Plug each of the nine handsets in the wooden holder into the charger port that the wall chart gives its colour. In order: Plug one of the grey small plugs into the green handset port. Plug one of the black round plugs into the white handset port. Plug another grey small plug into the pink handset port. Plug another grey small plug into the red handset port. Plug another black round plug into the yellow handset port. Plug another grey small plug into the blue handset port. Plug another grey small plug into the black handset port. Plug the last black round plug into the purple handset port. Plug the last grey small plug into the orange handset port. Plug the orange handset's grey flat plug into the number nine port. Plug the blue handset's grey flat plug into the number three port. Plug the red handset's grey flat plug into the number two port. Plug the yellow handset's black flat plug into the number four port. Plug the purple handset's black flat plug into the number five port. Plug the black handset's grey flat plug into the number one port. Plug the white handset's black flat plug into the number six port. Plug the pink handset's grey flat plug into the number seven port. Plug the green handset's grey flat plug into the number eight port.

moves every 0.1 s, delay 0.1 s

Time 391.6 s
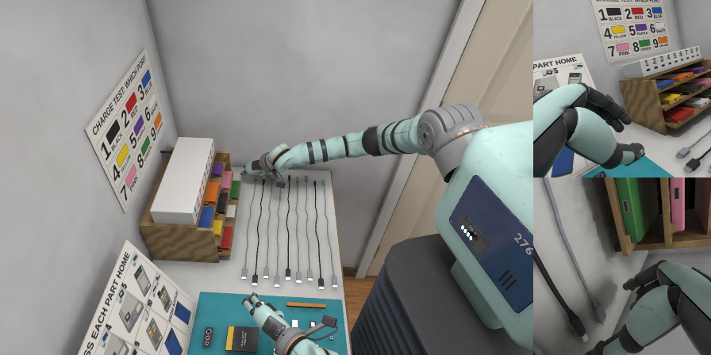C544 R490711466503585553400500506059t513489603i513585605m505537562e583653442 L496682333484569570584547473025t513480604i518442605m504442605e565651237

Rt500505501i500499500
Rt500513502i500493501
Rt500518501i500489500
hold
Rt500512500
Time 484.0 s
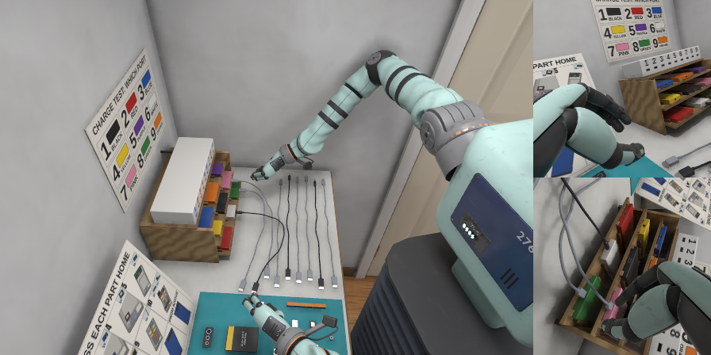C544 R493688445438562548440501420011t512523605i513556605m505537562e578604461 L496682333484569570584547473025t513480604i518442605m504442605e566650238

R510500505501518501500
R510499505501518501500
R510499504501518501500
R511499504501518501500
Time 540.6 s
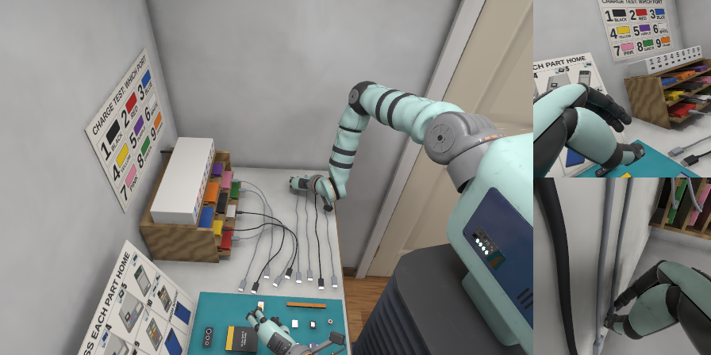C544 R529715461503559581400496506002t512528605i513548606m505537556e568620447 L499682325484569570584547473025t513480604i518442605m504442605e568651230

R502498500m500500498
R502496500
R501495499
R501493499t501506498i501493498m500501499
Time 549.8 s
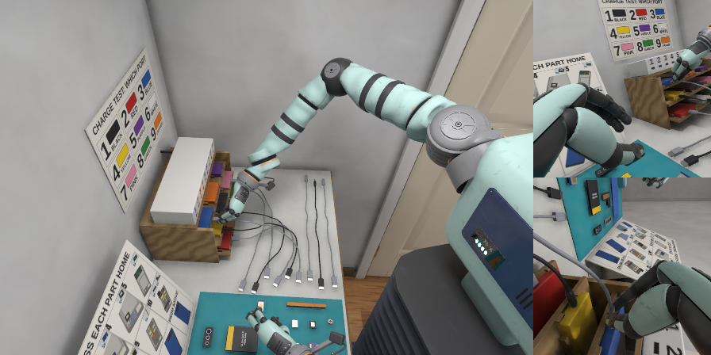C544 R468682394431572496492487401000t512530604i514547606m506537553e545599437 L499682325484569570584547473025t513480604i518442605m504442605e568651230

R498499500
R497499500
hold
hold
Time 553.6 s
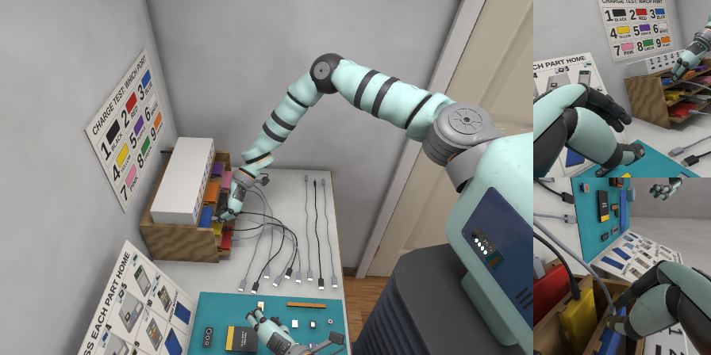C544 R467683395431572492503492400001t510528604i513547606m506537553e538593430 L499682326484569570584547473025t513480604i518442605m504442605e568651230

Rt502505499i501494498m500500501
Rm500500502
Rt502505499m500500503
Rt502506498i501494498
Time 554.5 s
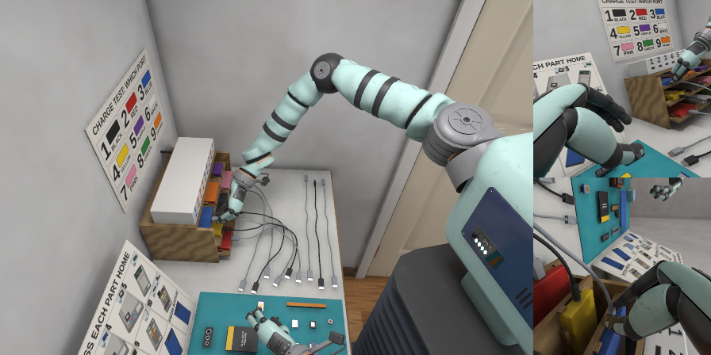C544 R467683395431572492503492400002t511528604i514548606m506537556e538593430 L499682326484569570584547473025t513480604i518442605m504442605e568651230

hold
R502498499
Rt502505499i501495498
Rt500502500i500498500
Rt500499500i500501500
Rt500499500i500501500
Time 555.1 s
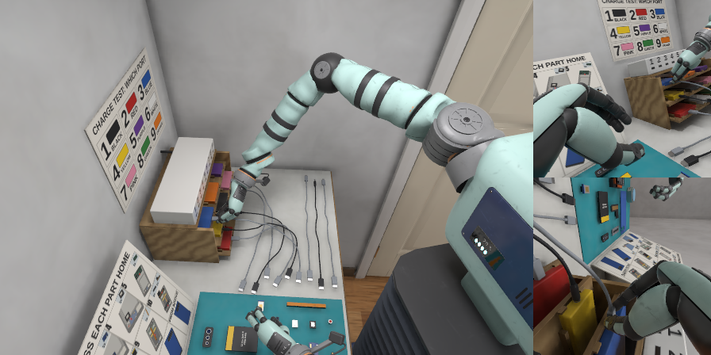C544 R467683395431572492503492400004t511527605i514549606m506537556e538593430 L499682325484569570584547473025t513480604i518442605m504442605e568651230

Rt500498500i500502500
Rt500498500i499503500
Rt500495500i499507500m500500501
Rt501496499i499506499m500500502
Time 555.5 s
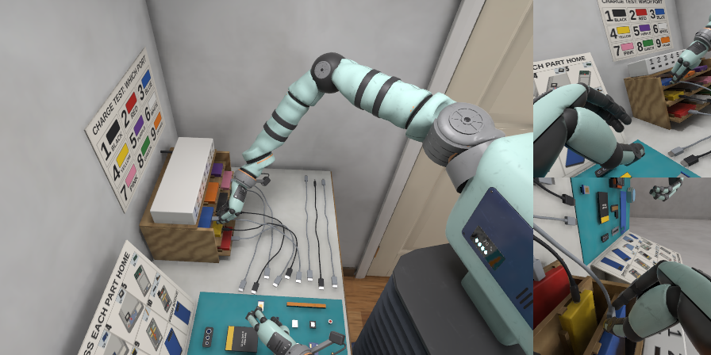C544 R467683395431572492503492400008t510524605i513552606m506538556e538593430 L499682325484569570584547473025t513480604i518442605m504442605e568651230

Rt502498500
Rt502500500
Rm499500502
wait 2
R503496499m500500502
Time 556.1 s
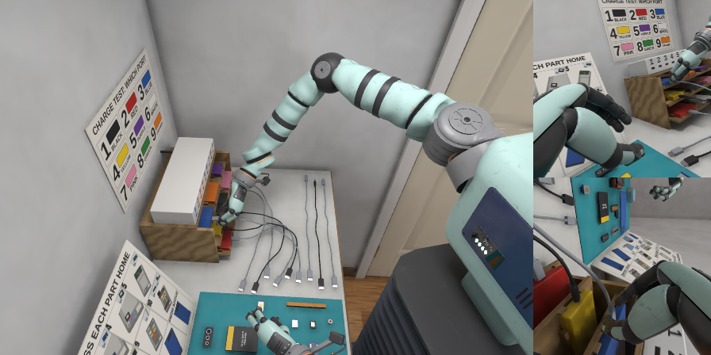C544 R467683395431572492503492400012t512522605i513556605m505537559e538593430 L499682326484569570584547473025t513480604i518442605m504442605e568651230

R504494499
R507490499
R510487500m500500501
R513486499m500500501
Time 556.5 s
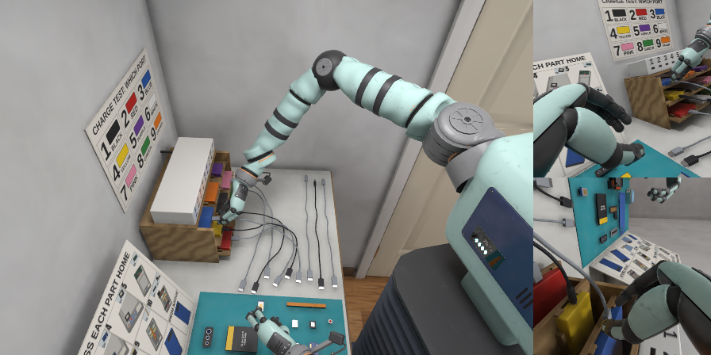C544 R469680395431572492503492400012t512522605i513556605m505537561e540590432 L499682326484569570584547473025t513480604i518442605m504442605e568651230

R516487499500501500500
R517491500500507501500
R519496502501513501500m500499501
R521499506502515501500
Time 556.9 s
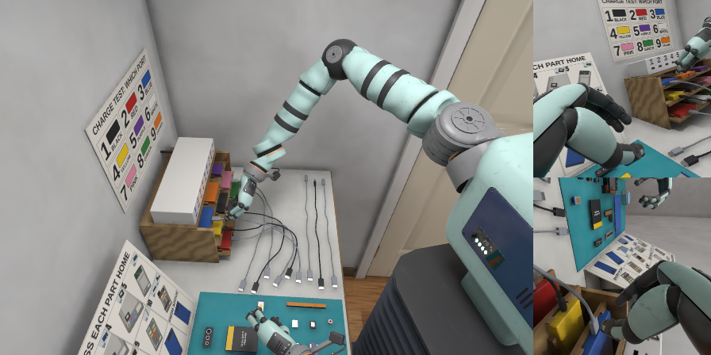C544 R476676395430571498495493400012t512522605i513556605m505537561e549588439 L499682325484569570584547473025t513480604i518442605m504442605e568651230

R523499509502516501500
R524500514502517501500
R522501518503517501500
R521501522503517501500
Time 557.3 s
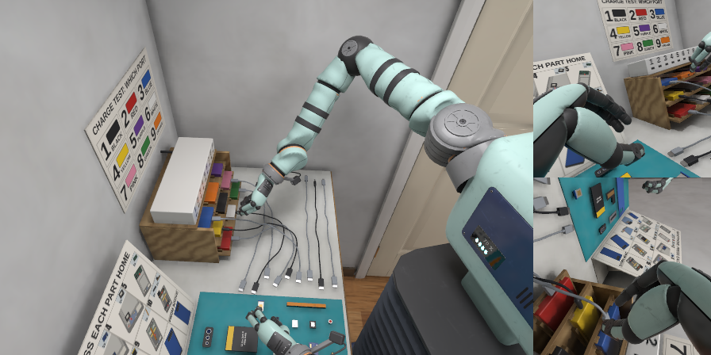C544 R485677401431571517471495404011t512522605i513556605m505536562e557587444 L499682326484569570584547473025t513480604i518442605m504442605e568651230

R521501524503518501500
R520501527503518501500
R520502529503518501500
R520502529503517501500
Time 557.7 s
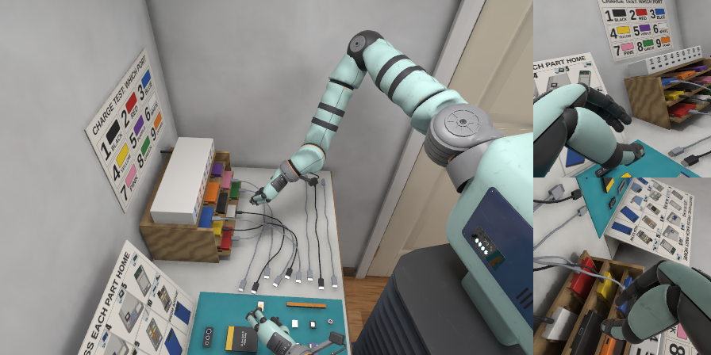C544 R494678413438569538447499415011t512522605i513556605m505536562e563586447 L499682325484569570584547473025t513480604i518442605m504442605e568651230

R520502528503517501500
R520502527502518502500
R521503527502518502500
R522503525503517501500
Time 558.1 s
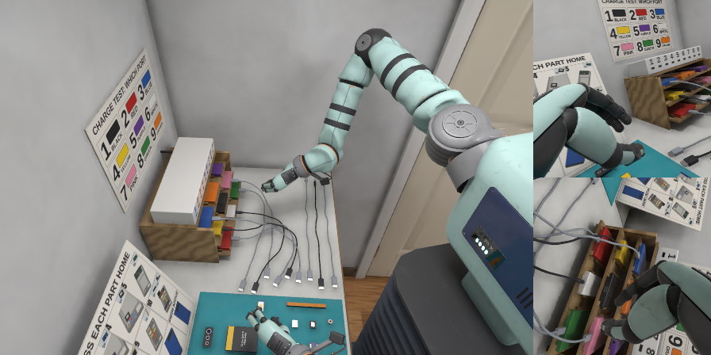C544 R504679426449566555426500433011t512522605i513556605m505536562e567586448 L499682326484569570584547473025t513480604i518442605m504442605e568650230

R522504524503517501500
R524506524503516501500
R526509524502516501500
R527512524502516501500
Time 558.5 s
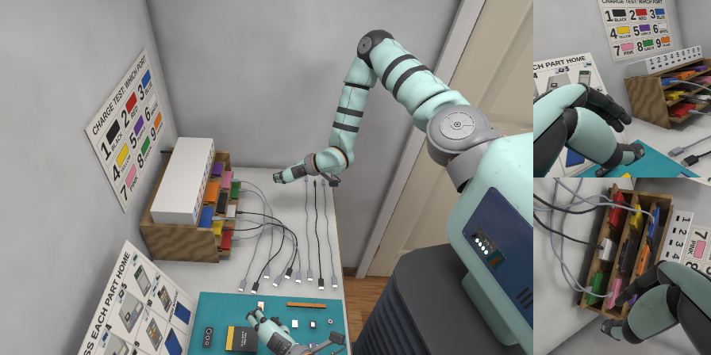C544 R514682438464563569412501453011t512522605i513556605m505536562e568588449 L499682325484569570584547473025t513480604i518442605m504442605e568650230

R528515525503516501500
R528517525503516501500
R527519525502515501500
R524521524502515500500
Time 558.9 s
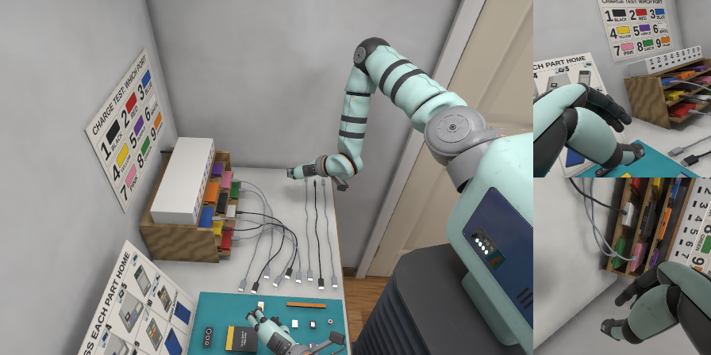C544 R527690449481561577403501475011t512522605i513556605m505536562e566595449 L499682325484569570584547473025t513480604i518442605m504442605e568650230

R521522522502516500500
R516522518502515501500
R511520515502513501500
R507519511502509500500
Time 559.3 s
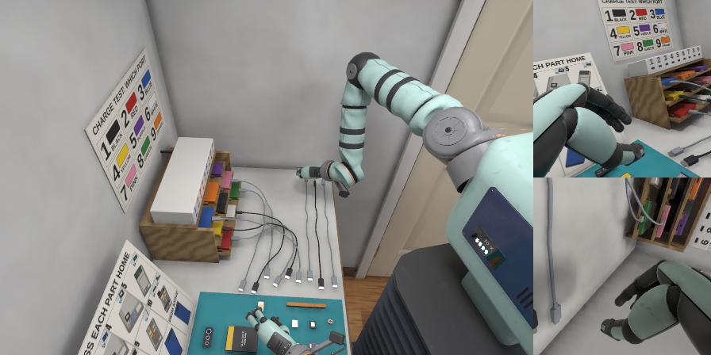C544 R535700459498558581400500497011t512522605i513556605m505536562e562604448 L499682326484569570584547473025t513480604i518442605m504442605e568650230

R505518508501506500500
R503516505500504500500
R502513503500503500500
R502508502
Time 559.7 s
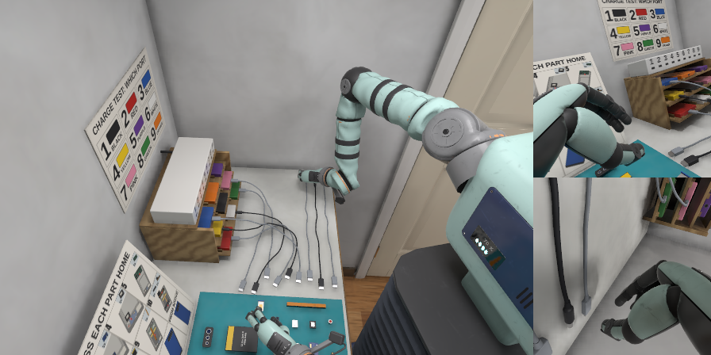C544 R537708462505557582400500506011t512522605i513556605m505536562e560612446 L499682326484569570584547473025t513480604i518442605m504442605e568650230

R501504500
R500501500
hold
hold
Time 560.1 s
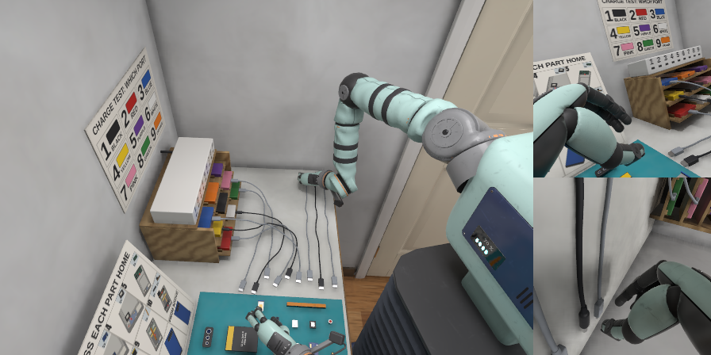C544 R537711463505557582400500506011t512522605i513556605m505536562e560613445 L499682325484569570584547473025t513480604i518442605m504442605e568650230

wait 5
R500499499t500503500i500498500
Rt501507499i501494499m500500498
R500500499499500500500t500502500i500499500m500501500
R500501500498500500500t500499500
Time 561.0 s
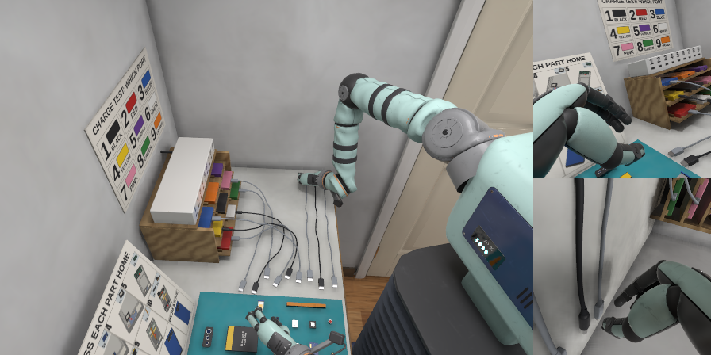C544 R537711463505558582400500506005t513527604i513553605m505536561e560613445 L499682326484569570584547473025t513480604i518442605m504442605e568650230

R501501500497500500500m500500501
R501502499497500501500
R501503499
R500503500499500500500
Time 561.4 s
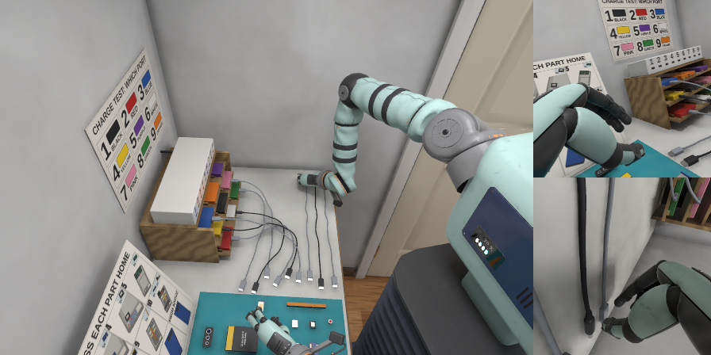C544 R537713463505561579400500506009t513524604i513555605m505536562e560614445 L499682326484569570584547473025t513480604i518442605m504442605e568650230

R501503500
R501504499
R501504499
R501502500
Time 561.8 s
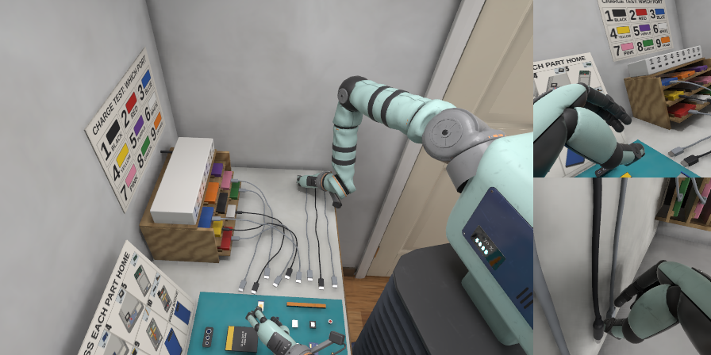C544 R537715463505561579400500506009t512524604i513555605m505536562e559615445 L499682325484569570584547473025t513480604i518442605m504442605e568650230

R501498500
hold
Rt501500500i500499500
hold
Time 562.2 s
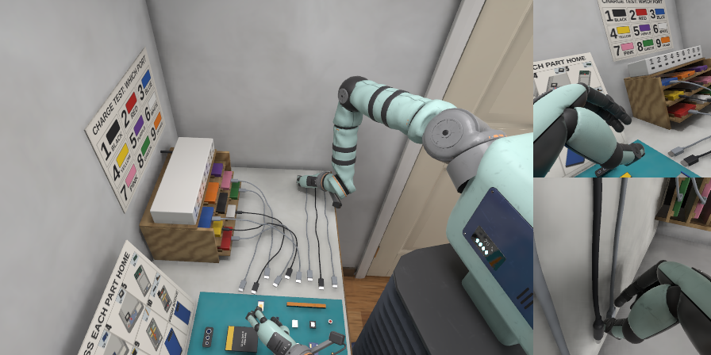C544 R537715463505561579400500506009t512524604i513555605m505536562e560615445 L499682326484569570584547473025t513480604i518442605m504442605e568650230

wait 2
Rt501505500i501495500
hold
R501499499i501495500
Rt500505500i500494500
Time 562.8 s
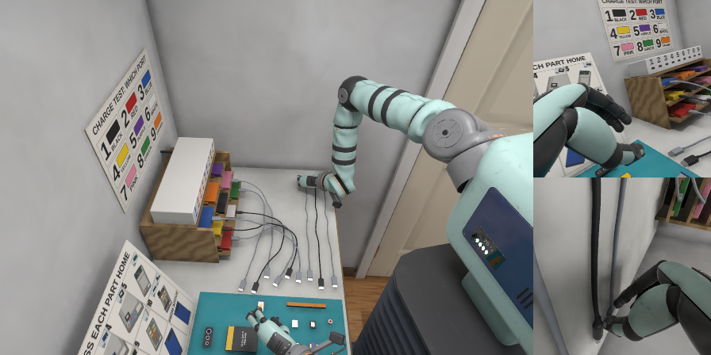C544 R537715463505561579400500506004t513527605i513552606m505536562e560615445 L499682325484569570584547473025t513480604i518442605m504442605e568650230

R502500500t500505500i501494500
Ri501492500
Rt501502499i501494498
Rt501506497i502490496m500500498
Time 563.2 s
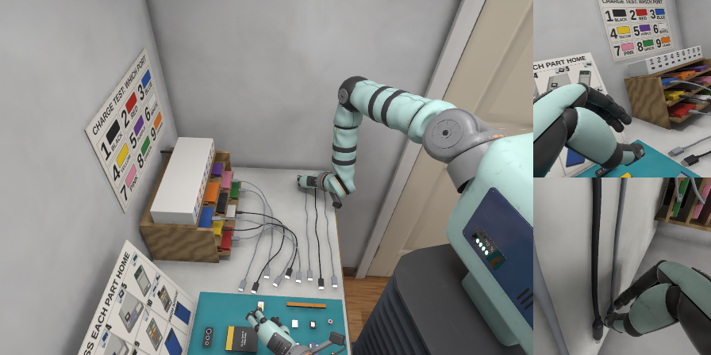C544 R537715463505561579400500506002t512529605i513551607m505536562e560615445 L499682325484569570584547473025t513480604i518442605m504442605e568651230

Rt501508497i502489496m500500497
Rt501509497i502488496
Rm500500497
Rm500500497
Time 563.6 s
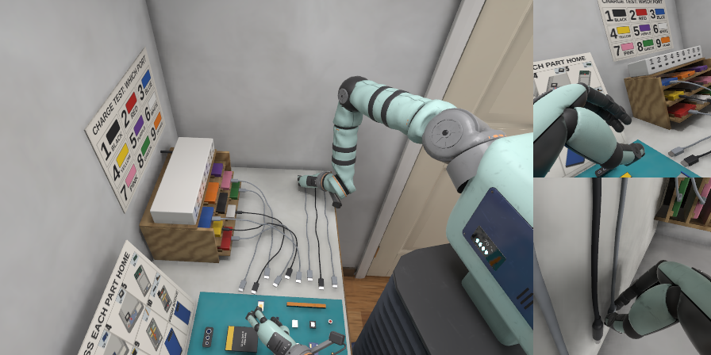C544 R536715463505561579400500506001t513530604i513550606m505537558e560615445 L499682325484569570584547473025t513480604i518442605m504442605e568651230

hold
R502499500
R502497500m500500497
R501495499
R501493499t501507498i502491497
R501491499500499500500t500505499i501493498m500501499
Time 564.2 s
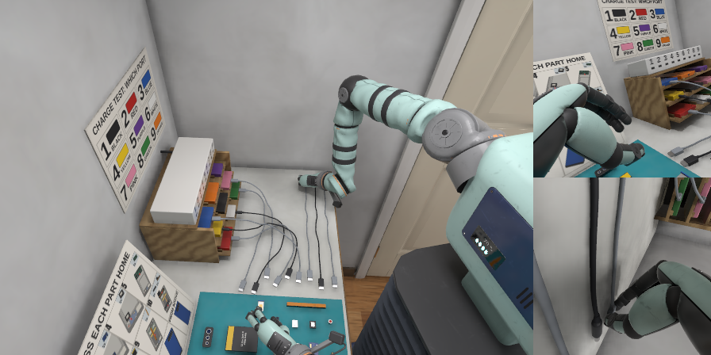C544 R537714463505561579400500506001t513529604i513549606m505537555e560614445 L499682326484569570584547473025t513480604i518442605m504442605e568651230

R501489499500498500500i501494498m500501500
R501487499500496500500m500500501
R501486499499493500500m500500502
R501485499499490500500
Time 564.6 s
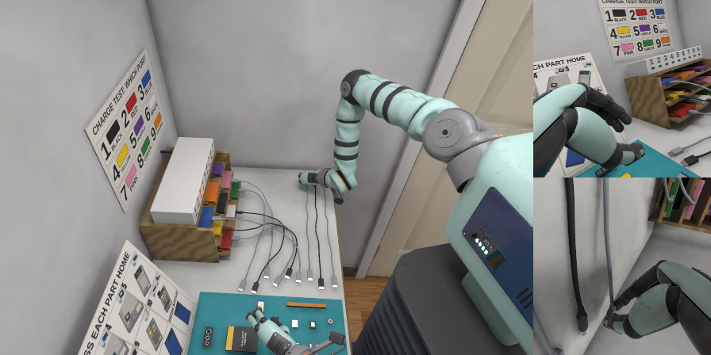C544 R537709463501562579400500502002t512528605i513549606m505537555e562609447 L499682325484569570584547473025t513480604i518442605m504442605e568650230

R500484497499488500500
R499483495499486499500
R499484495499485499500t501508498i501493498
R498485495499484500500i501492498
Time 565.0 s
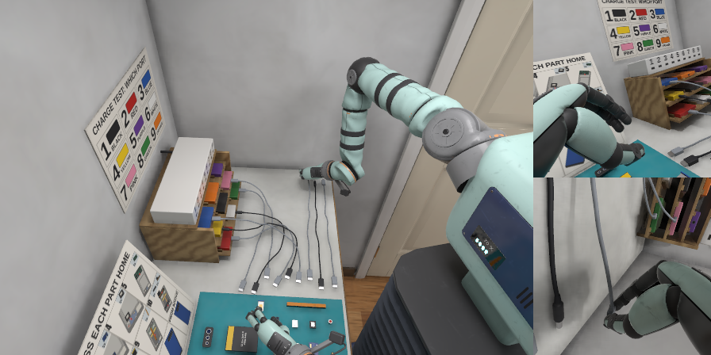C544 R536703461487563577402501483002t512529605i513549606m505537556e566601449 L499682326484569570584547473025t513480604i518442605m504442605e568650230

R497485494499483500500t502509497m500500499
R496485493499482499500t502509497i502490497m500500498
R495486493499482499500t502510497
R495486492499483499500m500500498
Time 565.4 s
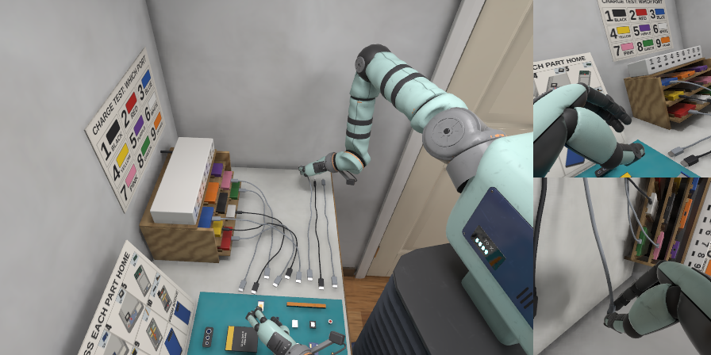C544 R533697459469564570409502458001t513530604i514549606m506537555e571594451 L499682326484569570584547473025t513480604i518442605m504442605e568650230

R494485491499483499500t501509497
R493485491498483500500
R491484490498483500500
R489484489499482499500
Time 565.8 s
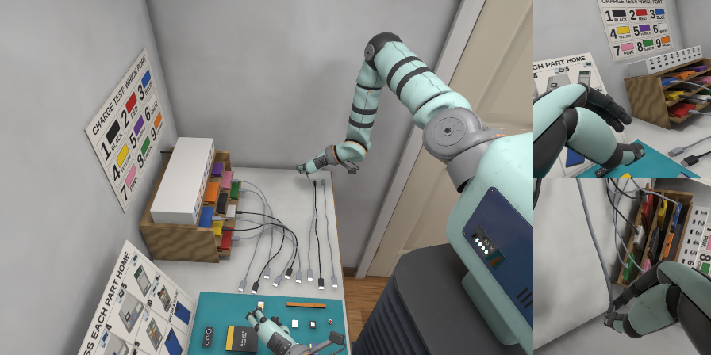C544 R529692455453566559423502436001t513530604i514549606m506537554e575587451 L499682325484569570584547473025t513480604i518442605m504442605e568650230

R488485488499482499500
R487486487498483499500
R485486486498483499500
R484487485499483500500
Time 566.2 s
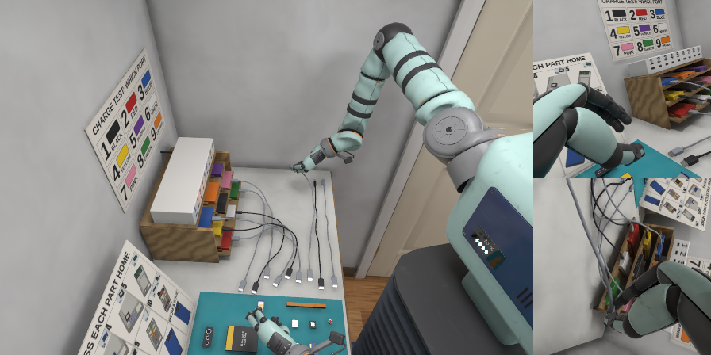C544 R523686449441568543442502418001t513530604i514549606m506537554e579583451 L499682325484569570584547473025t513480604i518442605m504442605e568650230

R484489485499483500500
R483491484498482499500t501507498i500491497m500500499
R481493484498482499500t501505499i500493498m500500501
R480496483499484499500t501504499i500494498m500500502
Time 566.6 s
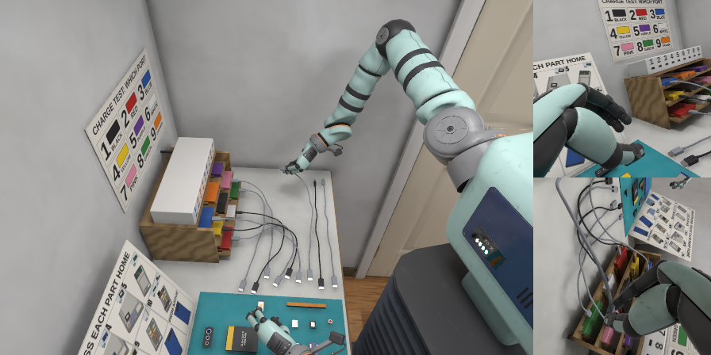C544 R515682442432569525466501406001t513530604i514549606m506537553e577583450 L499682325484569570584547473025t513480604i518442605m504442605e568650230

R478499480500487499500t501505499
R475502477499489500500m500500502
R472504474499490500500
R470507474499490499500
